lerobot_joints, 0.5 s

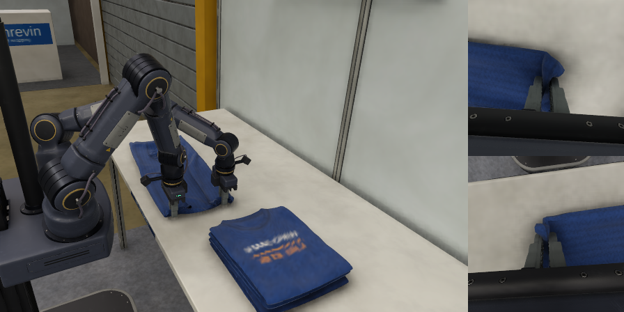R joints -13 40 -1 123 -38 25 49, 366 -112 15, 0 7 -100, 3 100 7, 8. L joints -24 81 20 48 -44 72 -130, 551 -120 15, 0 7 -100, -3 -100 -7, 11. Torso joints 502. Base. Camera 39 -1096 733, 44 78 -44, 88 -48 3
{"right_j1.pos": -12.7, "right_j2.pos": 40.1, "right_j3.pos": -0.8, "right_j4.pos": 122.5, "right_j5.pos": -37.7, "right_j6.pos": 25.3, "right_j7.pos": 49.3, "right_grip.pos": 7, "left_j1.pos": -24.4, "left_j2.pos": 80.8, "left_j3.pos": 20.4, "left_j4.pos": 48.3, "left_j5.pos": -43.6, "left_j6.pos": 71.9, "left_j7.pos": -130.3, "left_grip.pos": 10, "t1.pos": 502.4, "forward.pos": 0.0, "left.pos": 0.0, "turn_left.pos": 0.0}

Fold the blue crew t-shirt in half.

{"right_j1.pos": -13.3, "right_j2.pos": 40.8, "right_j3.pos": -1.0, "right_j4.pos": 122.3, "right_j5.pos": -37.7, "right_j6.pos": 25.2, "right_j7.pos": 49.8, "right_grip.pos": 7, "left_j1.pos": -24.0, "left_j2.pos": 80.6, "left_j3.pos": 20.2, "left_j4.pos": 49.2, "left_j5.pos": -43.8, "left_j6.pos": 71.5, "left_j7.pos": -130.3, "left_grip.pos": 9, "t1.pos": 501.9, "forward.pos": 0.1, "left.pos": 0.0, "turn_left.pos": 0.0}
